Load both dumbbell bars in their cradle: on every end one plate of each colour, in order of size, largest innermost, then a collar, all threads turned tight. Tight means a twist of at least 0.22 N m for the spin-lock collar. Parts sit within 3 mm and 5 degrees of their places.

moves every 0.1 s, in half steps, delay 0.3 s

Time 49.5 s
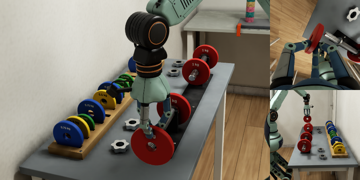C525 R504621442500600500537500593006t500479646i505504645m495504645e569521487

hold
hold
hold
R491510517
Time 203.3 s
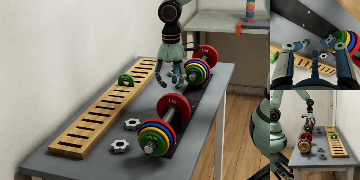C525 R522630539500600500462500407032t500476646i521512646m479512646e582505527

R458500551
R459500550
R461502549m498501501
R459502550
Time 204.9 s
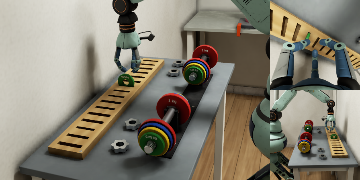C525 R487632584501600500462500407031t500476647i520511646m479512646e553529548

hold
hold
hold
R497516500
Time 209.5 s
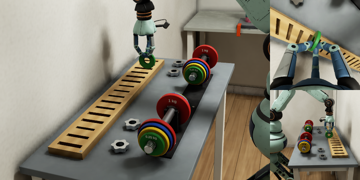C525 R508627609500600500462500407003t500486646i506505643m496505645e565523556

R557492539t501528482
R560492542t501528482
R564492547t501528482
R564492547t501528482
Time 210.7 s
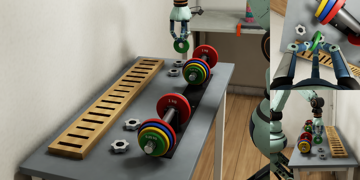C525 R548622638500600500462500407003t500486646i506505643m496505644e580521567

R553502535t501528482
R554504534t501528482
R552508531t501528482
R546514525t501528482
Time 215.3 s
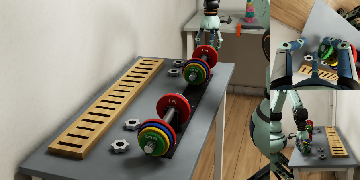C525 R579640648500600499462499407050t500467647i529517647m471516647e589526578

R489500474
hold
R497500494500500500500i499503500
Ri499504500m500504500
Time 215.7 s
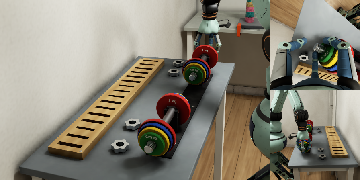C525 R577640642500600500462500407049t500467647i529514647m471514647e588523574

R499500496i499505500
R501498499i499506500m500506500
R505482511i499507501
R509460524i499507501m501506501
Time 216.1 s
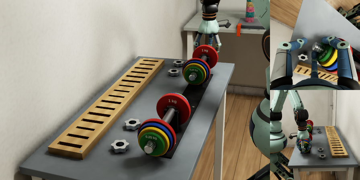C525 R577640641500600500463500407048t500467647i529513646m471513646e588523574

R509430521i500503500m500502500
R505410511i501498500m500499500
R501412504m500498500
R501432501m500498500
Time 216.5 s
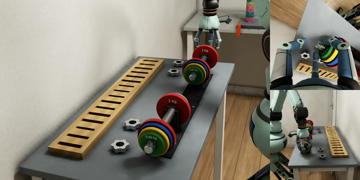C525 R578632645500600500462500407051t500467647i528520647m472519647e590522573

R501464501i500499500
hold
R499500501
hold
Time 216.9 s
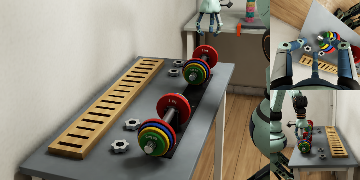C525 R578617645500600500462500407050t500467647i529517647m471517647e591517567

hold
B500503500
B499507500
B499512500
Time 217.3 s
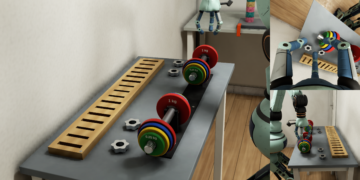C525 R578617646500600500462500407050t500467647i529517647m471517647e591517568

B499517499
B499521499
B498525499
B498529499
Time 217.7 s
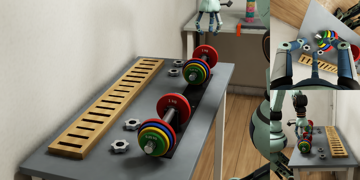C525 R577617641500600500462500407050t500467647i529517647m471517647e590517563

B498532499
B498534499
B497535499
B497537499
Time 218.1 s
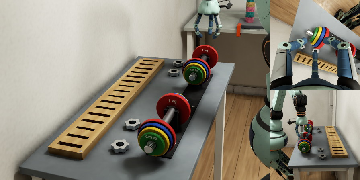C525 R574617630500600500462500407050t500467647i529517647m471517647e586517552

B497537499
B498537498
B498536498
B498534499
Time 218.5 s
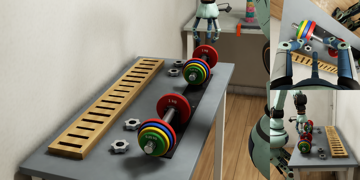C525 R569617614500600500462500408050t500467647i529517647m471517647e582517537

B497531499
B498528499
B498525499
B498522500
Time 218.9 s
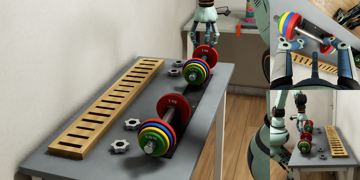C525 R565617600500600500461500408050t500467647i529517647m471517647e577517522

B499517500
B499512500
B500507499
hold
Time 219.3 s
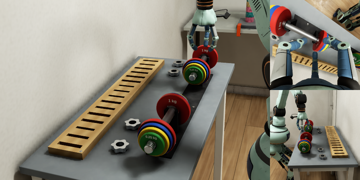C525 R562617591500600500461500408050t500467647i529517647m471517647e574517513

hold
hold
hold
hold
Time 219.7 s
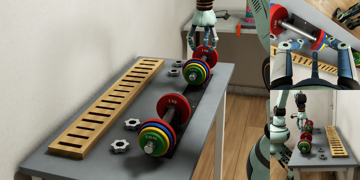C525 R562617590500600500461500408050t500467647i529517647m471517647e574517511

R486492486503498500500t500493500i506503500m494503500
R472486471508496500500t500490500i508505500m491505500
R460482461510496499500
R456486457510494499500
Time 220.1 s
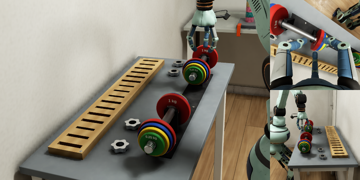C525 R561617589500600501462500408053t500465647i530517647m470517647e573517510

R453490454513494499500
R451492452513494499500
R452494449510494499500
R453496454510494499500
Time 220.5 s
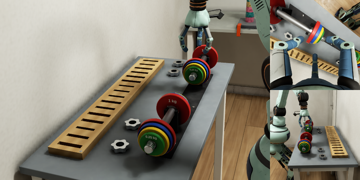C525 R552614580500600510465509407069t500457647i537522647m463521647e571511499

R454498455511494497500
R451498452513494499500
R447500448513494499500
R445502445513494499500
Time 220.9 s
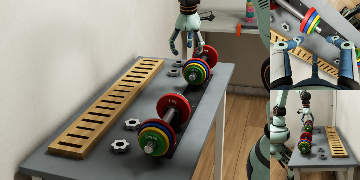C525 R541613569501598518470518406070t500457647i537522647m463522647e571507489

R449502449511494497500
R451504452511494497500
R451506452511494497500
R450508451511494497500
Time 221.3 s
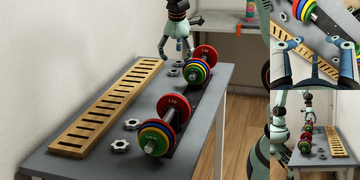C525 R529613558502596528475528407070t500457647i537522647m463522647e571505481

R447512448511494497500
R445514448513494499500
R449514449513494499500
R454514455511494497500
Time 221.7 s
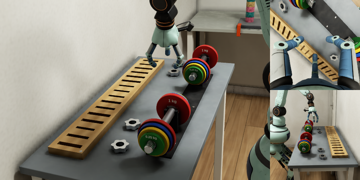C525 R518614548502593537479536409070t500457647i537522647m463522647e569505477

R454520455511494497500
R451524452511494497500
R451528452513494496500
R451532455513494496500
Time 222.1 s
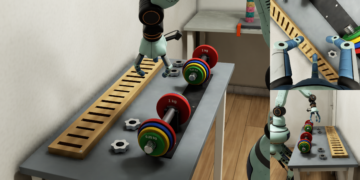C525 R508618537502589546484545412070t500457647i537522647m463522647e565506476

R456536459511496497500
R463538464511496497500
R467542468510494496500
R471548473510494496500
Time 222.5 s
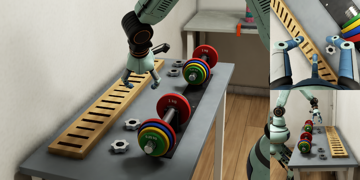C525 R497625527502584554489554417070t500457647i537522647m463522647e555510475

R475556477511496497500
R482560481511496497500
R488554487510494496500
R492544491509496497500
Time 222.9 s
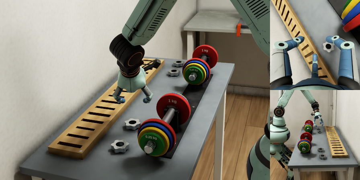C525 R491635521503579561494561421070t500457647i537522647m463522647e542517474

R496526496
hold
hold
hold
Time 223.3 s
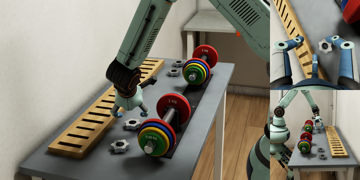C525 R489644519503575566497566425070t500457647i537522647m463522647e534524473

R500500500
hold
R501502501
hold
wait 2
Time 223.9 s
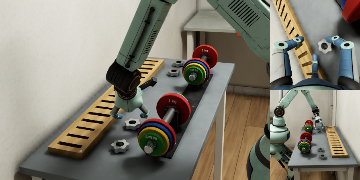C525 R489645519503575566497566425070t500457647i537522647m463522647e534524473

R499516499
R500532497500502500500
R500538497
R499534499t500506500i495497500m505497500
R500524500t500512500i490494500m510494500
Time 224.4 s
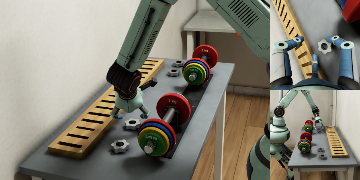C525 R489647519503575566496566425070t500457647i537522647m463522647e531526473

R500512500t500512500i489493500m510494500
R500504500500500500500t500501499i496498499m503499499
Rt500507497i485493495m514493495
Rt500516493i473486487m526487488
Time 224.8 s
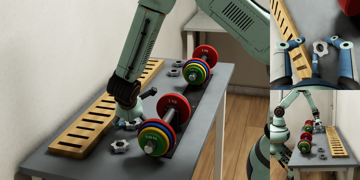C525 R489653519503575566496566425057t500466647i533518647m467518647e528529474

R500500500t500524489i464482480m535482481
Rt500517492i465485481m535485482
Rt500505498i468491485m533490485
Rt500494503i472497489m529496489
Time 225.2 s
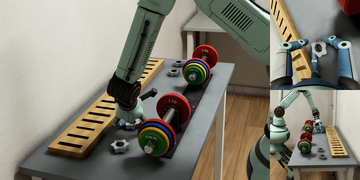C525 R489654519503575566496566425042t500479642i531510645m468511645e528529474

Rt500488506i479501494m522501494
Rt500484507i487506498m514505498
Rt500490504i486505498
Rt500500499i480499494m520499494
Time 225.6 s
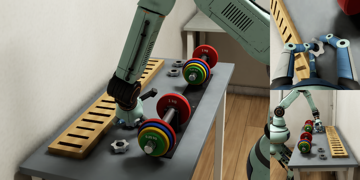C525 R489654519503575566496566425035t500486638i531504644m468505644e528529474

Rt500510496i472492489m527492489
Rt500514494i467489485m532489485
Ri467489485m533489485
Rt500502499i470493487m531492487
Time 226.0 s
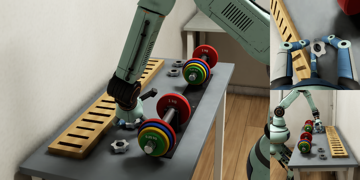C525 R489654519503575566496566425044t500477642i532510645m468511645e528529474

R500488500497500500500t500493503i476498491m525497491
R501466501491502503500t500490505i479501494m521500494
R507450504481504507500t500491504i482502495m518501495
R513444510467504512500
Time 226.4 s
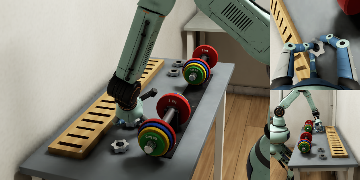C525 R489653519503576565496565424035t500487638i531505644m468507644e529529474

R518444516459506515500t500500499i480499494m520498494
R522448520457508516500t500505498i476496492m524495492
R526454525457508513500t500507497i473494489m527493489
R532458528456506512500t500506497i472493488m529493488
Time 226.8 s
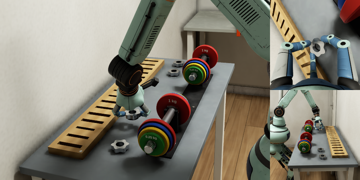C525 R491643520500586551490550414043t500477643i531509645m468509645e543517477

R536464532454506513500t500502499i473494489m527494489
R539470532454508513500t500499501i474496491m526496491
R540474531455508510500t500497502i475497492m524496492
R540478531456506509500i476498492m523497492
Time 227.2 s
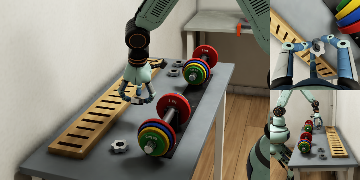C525 R497634525493597521481520404037t500484639i531507644m469508644e556511482

R543482531456506509500t500497501i477498493m522498493
R547488532455506508500i478499494m521498494
R547492529456506506500
R549496528455506505500i477498493m522498493
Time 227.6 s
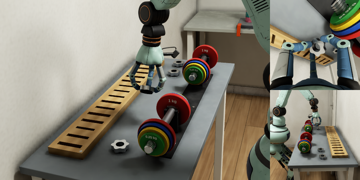C525 R506628532486598489475486404039t500482641i531507644m468508644e560511490

R552502525456506503500
R552508519458506502500m522497493
R552512514456506500500t500501500
R554518510455504502500
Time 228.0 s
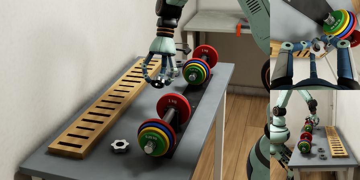C525 R517627537480589458472454416040t500480641i531507645m468508645e561518505

R552524503456504500500
R545526495459504498500
R531520492469502499500t500499500i478498493m522498493
R513508496486500500500
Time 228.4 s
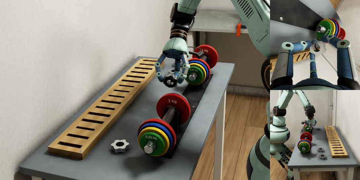C525 R529630539477570432470429437040t500481641i531507645m468508645e562529521

Ri479499493m521498493
Ri478498493m522498493
hold
R500500500t500501500i477498493m523497493
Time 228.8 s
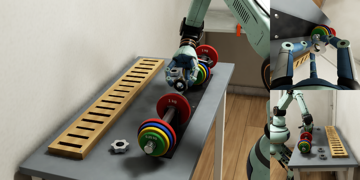C525 R534633538477557421468419451040t500480641i531507645m468508645e563535527

hold
hold
R502520493499502501500m522498493
R502538484t500499500i478498493
R502544482496502501500
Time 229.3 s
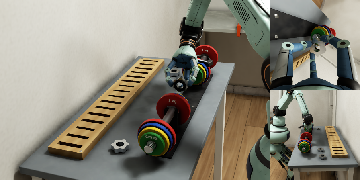C525 R534633538477557421468419451040t500481641i531507645m468508645e563535527

R500540480496504501500m521498493
R496526482m522498493
R495510483
R493500484t500501500i477498493m523497493
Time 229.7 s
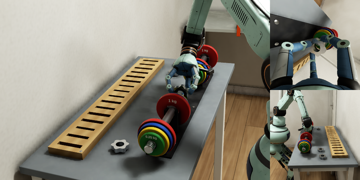C525 R534641534475555420468417454040t500480641i531507645m468508645e562539530

R495498486
R496500487
R496500490500500497500
R496500493495500486500t500499500i478498493m523497493
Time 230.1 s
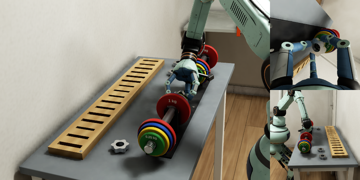C525 R533643530474555420468417454040t500481641i531507645m468508645e561539529

R497500494488500473500i479499493m522498493
R497502494487498466500i479500494
R497502494485498464500
R499502496485500464500i478499493
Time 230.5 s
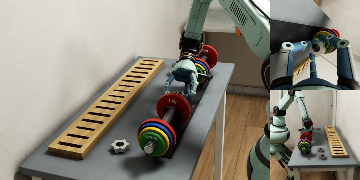C525 R532642529479554418459419457040t500480641i531506644m468507645e559540529

R499502496485500464500t500501500m523498493
R499502496485500464500i477499493
R499502496485500467500m524497493
R503500503492500480500
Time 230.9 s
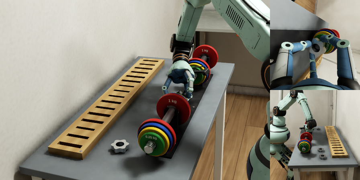C525 R533642529493549413440429465040t500480641i531506644m468507644e555545530

R507500510496500493500m523498493
R507502510i478499493
hold
Rt500499500m523496492
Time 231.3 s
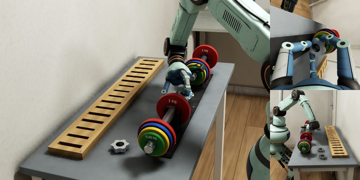C525 R533642530500543410429437469040t500481641i530508645m467509645e553550532

R503498506
Ri480495492m521495492
R501498504t500490503i488500497m513499497
R500498503t500473506i507511502m495510502
Rt500463505i520519502m482518502
Rt500471502i523520501m479519501
